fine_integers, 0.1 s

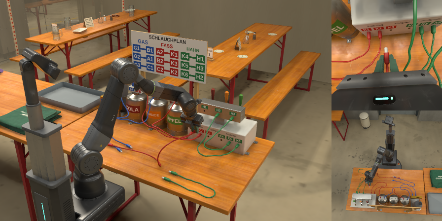R 602 -275 151, 44 1 -90, 1 -100 0, 15. Base. Camera -946 -1060 1099, 76 48 -43, 53 -85 -1
60237,-27460,15102,-30565,-78,-7018,1451,0,0,0

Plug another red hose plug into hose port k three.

63282,-29404,9569,-30622,-130,-6857,0,-9,8,2
